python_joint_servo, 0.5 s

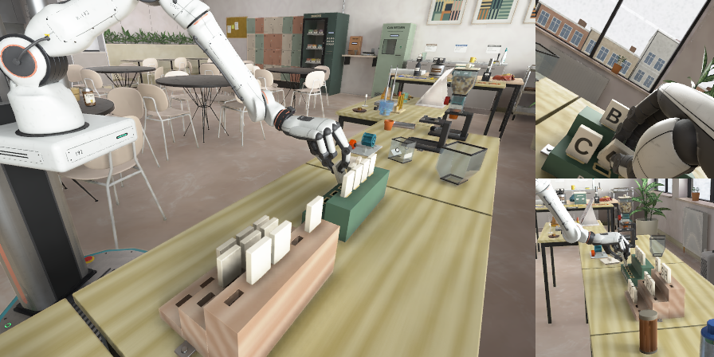R joints -23 53 90 72 -51 -13, 843 188 101, 52 -8 -85, 79 -33 52, 6, tips 22 51 176, 33 79 177, 10 78 177, -15 61 79, -31 59 73. Torso joints 533. Base. Camera 838 -606 418, -22 88 -43, 97 26 2
arm.servo_j([-0.406, 0.917, 1.579, 1.265, -0.887, -0.232])
arm.gripper.move(0.006)
arm.move_thumb(0.022, 0.051, 0.176)
arm.move_index(0.033, 0.079, 0.177)
arm.move_middle(0.010, 0.078, 0.177)
arm.move_ring(-0.015, 0.061, 0.079)
arm.move_little(-0.031, 0.059, 0.073)
torso.move(0.533)
base.move(0.000, 0.000, 0.000)

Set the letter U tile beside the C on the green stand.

arm.servo_j([-0.396, 0.918, 1.571, 1.276, -0.829, -0.292])
arm.gripper.move(0.000)
arm.move_thumb(0.022, 0.077, 0.166)
arm.move_index(0.031, 0.069, 0.173)
arm.move_middle(0.008, 0.064, 0.170)
arm.move_ring(-0.014, 0.061, 0.079)
arm.move_little(-0.030, 0.059, 0.073)
